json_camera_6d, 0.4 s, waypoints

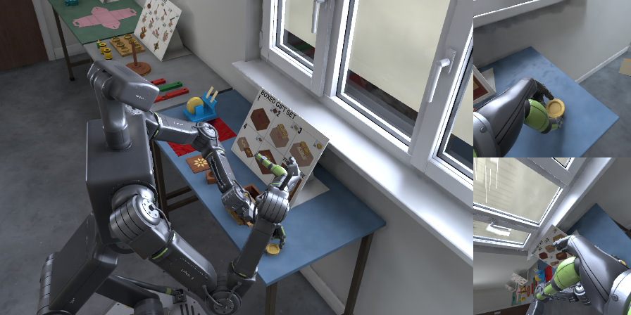R 110 5 1353, -37 -61 70, 83 12 55, 96, tips 15 -12 123, 21 106 124, 4 106 125, -13 107 122, -28 104 102. L 122 302 1608, 14 96 26, -96 19 -19, 25, tips 15 -18 124, 15 -74 125, 7 -43 72, -10 -40 64, -21 -39 58. Base. Camera 1268, 0 -78 -63
{"right": {"position": [0.110, 0.005, 1.353], "rotation": [0.417, -0.783, -0.462, 0.829, 0.119, 0.546], "gripper": 0.096, "thumb": [0.015, -0.012, 0.123], "index": [0.021, 0.106, 0.124], "middle": [0.004, 0.106, 0.125], "ring": [-0.013, 0.107, 0.122], "little": [-0.028, 0.104, 0.102]}, "left": {"position": [0.122, 0.302, 1.608], "rotation": [0.233, 0.221, -0.947, -0.963, 0.190, -0.193], "gripper": 0.025, "thumb": [0.015, -0.018, 0.124], "index": [0.015, -0.074, 0.125], "middle": [0.007, -0.043, 0.072], "ring": [-0.010, -0.040, 0.064], "little": [-0.021, -0.039, 0.058]}, "base": [0.000, 0.000, 0.000]}

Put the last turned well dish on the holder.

{"right": {"position": [0.110, 0.005, 1.352], "rotation": [0.416, -0.784, -0.461, 0.830, 0.120, 0.545], "gripper": 0.096, "thumb": [0.015, -0.012, 0.123], "index": [0.021, 0.106, 0.124], "middle": [0.004, 0.106, 0.125], "ring": [-0.013, 0.107, 0.122], "little": [-0.028, 0.104, 0.102]}, "left": {"position": [0.109, 0.244, 1.603], "rotation": [0.152, 0.232, -0.961, -0.983, 0.141, -0.121], "gripper": 0.010, "thumb": [0.016, -0.031, 0.122], "index": [0.017, -0.060, 0.122], "middle": [0.007, -0.043, 0.068], "ring": [-0.010, -0.040, 0.060], "little": [-0.020, -0.040, 0.055]}, "base": [0.000, 0.000, 0.000]}
